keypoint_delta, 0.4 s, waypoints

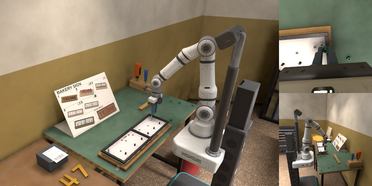R 147 859 1435, 0 100 1, 56 0 83, 16. Base. Camera 1762, 3 45 89, 100 -6 0

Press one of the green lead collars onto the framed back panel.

R451489349503499504495500491 B500500500
